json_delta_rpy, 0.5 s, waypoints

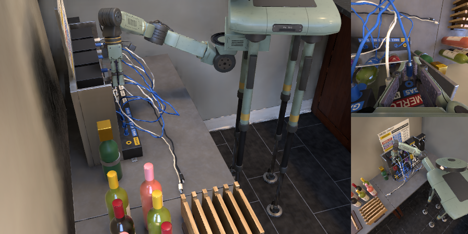R 647 423 1122, -7 30 -95, -35 88 31, 14. Base. Camera 268 1638 1924, 10 -78 -62, -99 -10 -3

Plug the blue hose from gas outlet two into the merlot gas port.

{"arm": {"position": {"x": 25.5, "y": 9.2, "z": 0.7}, "rotation": {"roll": 0.1, "pitch": -0.2, "yaw": 0.6}, "grip": 0.00}}
